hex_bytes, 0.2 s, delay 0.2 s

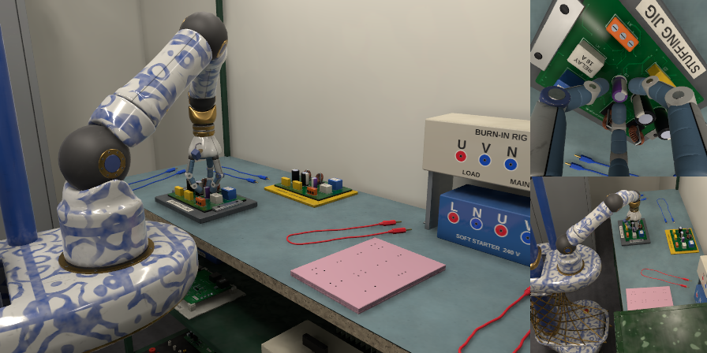R -176 385 1269, -1 100 0, -79 -1 61, 26, tips 0 -21 147, 19 11 147, -18 11 146. Base. Camera 444, -1 27 96, 100 3 0

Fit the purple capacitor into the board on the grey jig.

8A38BA6817136E0A28AD1800800800800800800800800800800800800
